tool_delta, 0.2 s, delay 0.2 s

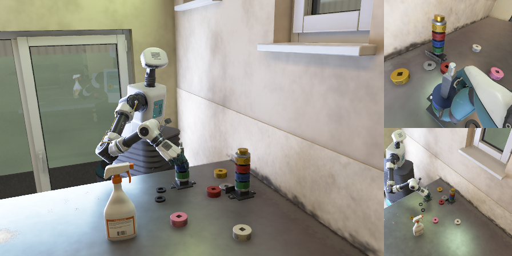R -61 558 1378, 36 88 30, 65 -1 -76, 39, tips 14 8 124, 15 80 125, 7 45 63, -10 43 56, -22 42 51. Base. Camera 665, -1 27 96, 100 3 0

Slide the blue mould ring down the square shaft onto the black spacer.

R498500503500500500502t500498500i500502500m500499501r500500500l500500500 B500500500
